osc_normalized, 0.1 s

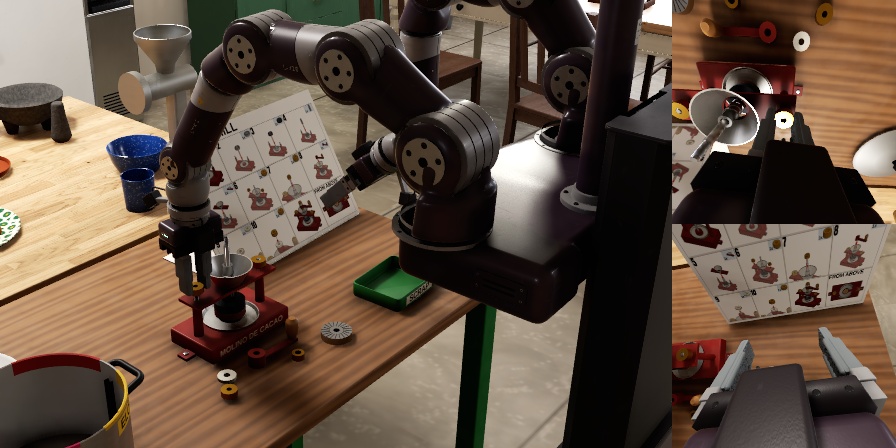R 509 -163 1039, 71 4 -70, 5 -100 -1, 94. L 530 211 994, 0 0 -100, 15 99 0, 25. Base. Camera -499 1088 1786, 57 -69 -45, -77 -64 0

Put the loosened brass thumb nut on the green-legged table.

[0.000, 0.000, 0.000, 0.000, 0.000, 0.000, -1.00, -0.002, 0.000, 0.037, 0.000, 0.000, 0.000, 0.68, 0.000, 0.000, 0.000]
